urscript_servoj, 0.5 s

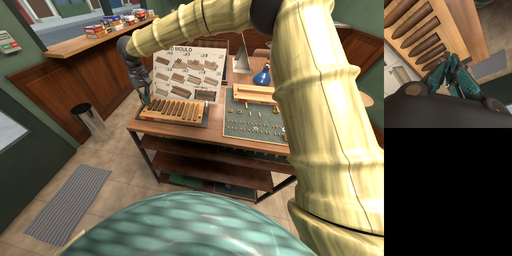R joints 125 -8 64 83 131 70 35, 643 316 99, 0 -1 -100, -64 77 -1, 3. Torso joints 506. Camera 128 10 493, 66 9 -74, 13 -99 0
servoj([2.1870, -0.1383, 1.1248, 1.4479, 2.2887, 1.2188, 0.6137])
rq_move(248)
set_torso([0.506])

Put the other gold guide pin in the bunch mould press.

servoj([2.1771, -0.1853, 1.1257, 1.4494, 2.2873, 1.1827, 0.6792])
rq_move(255)
